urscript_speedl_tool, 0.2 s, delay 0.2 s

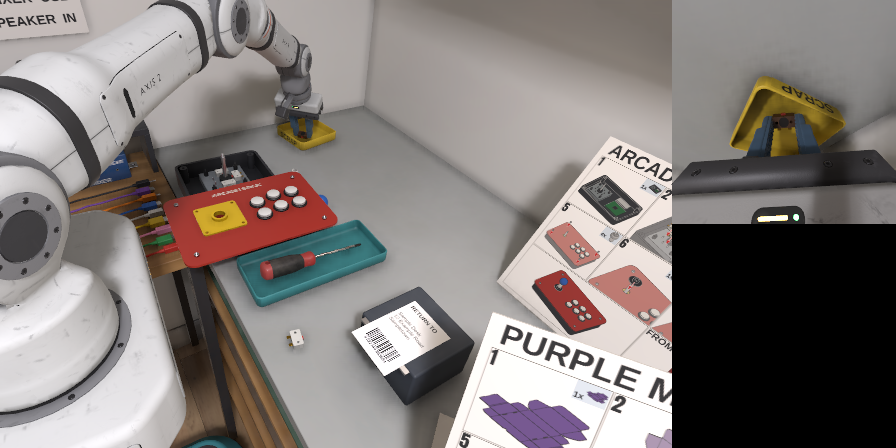R -59 526 1025, 9 94 32, -96 0 26, 27. Base. Camera 554, 4 63 77, 100 -6 0

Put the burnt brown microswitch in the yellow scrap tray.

speedl(in_tool([0.000, -0.002, 0.004, 0.00, 0.00, 0.00]), a=5)
rq_move(158)
set_base([0.000, 0.000, 0.00])
